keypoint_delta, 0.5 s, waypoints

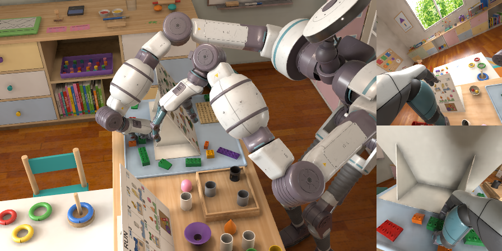R -222 1226 1446, -4 91 41, 100 1 9, 23, tips 21 28 153, 22 88 155, 9 54 93. L -56 867 1070, 1 100 0, 85 -1 52, 119, tips 22 14 152, 30 -130 154, 6 -130 154. Camera 1255, -1 63 78, 100 2 0

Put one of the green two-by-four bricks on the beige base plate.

R499495501496500499505500500t500499500i500501500m500500500 L500500500
